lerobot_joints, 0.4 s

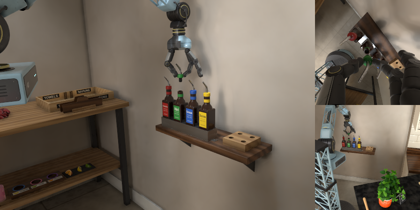R joints -32 50 -12 76 10 55 42, 794 339 1108, 0 -1 -100, 91 -40 1, 21, tips 0 -23 174, 30 94 176, 0 22 177, -30 94 176. Torso joints 684. Base. Camera 282 -869 1301, 30 92 -26, 95 -32 -5
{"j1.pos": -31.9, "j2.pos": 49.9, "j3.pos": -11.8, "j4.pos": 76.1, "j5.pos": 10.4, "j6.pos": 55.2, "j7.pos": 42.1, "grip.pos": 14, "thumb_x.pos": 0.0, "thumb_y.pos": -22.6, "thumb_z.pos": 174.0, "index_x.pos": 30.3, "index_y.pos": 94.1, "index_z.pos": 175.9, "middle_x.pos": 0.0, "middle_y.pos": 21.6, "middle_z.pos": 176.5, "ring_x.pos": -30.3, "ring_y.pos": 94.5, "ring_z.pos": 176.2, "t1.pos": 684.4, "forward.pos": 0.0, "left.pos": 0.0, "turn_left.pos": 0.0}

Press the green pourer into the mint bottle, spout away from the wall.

{"j1.pos": -31.4, "j2.pos": 51.0, "j3.pos": -10.7, "j4.pos": 75.4, "j5.pos": 10.3, "j6.pos": 54.2, "j7.pos": 39.7, "grip.pos": 4, "thumb_x.pos": 0.0, "thumb_y.pos": 16.5, "thumb_z.pos": 151.9, "index_x.pos": 30.3, "index_y.pos": 94.2, "index_z.pos": 175.8, "middle_x.pos": 0.0, "middle_y.pos": -34.3, "middle_z.pos": 137.8, "ring_x.pos": -30.3, "ring_y.pos": 94.4, "ring_z.pos": 176.2, "t1.pos": 684.5, "forward.pos": 0.0, "left.pos": 0.0, "turn_left.pos": 0.0}
